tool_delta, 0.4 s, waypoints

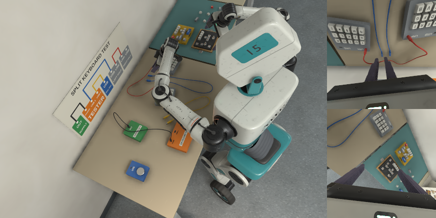R 128 1038 1028, -27 91 31, -24 -37 90, 128. L -221 1137 920, -50 86 12, -20 2 -98, 21. Base. Camera 2017, -12 87 48, 99 14 0

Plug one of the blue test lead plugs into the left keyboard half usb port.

R500500500 L506502572499498501500 B500500500
